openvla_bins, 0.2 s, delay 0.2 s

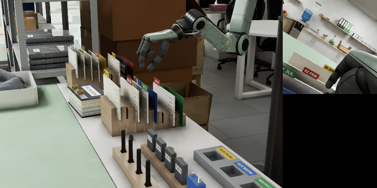R 20 -109 1519, -37 92 10, -89 -32 -33, 2, tips 20 41 148, 22 72 150, 8 52 90, -14 49 80. Base. Camera 583, -1 -95 -31

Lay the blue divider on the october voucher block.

129 148 122 134 143 120 5 128 128 128 128 128 128 128 128 128 128 128 128 128 128 128
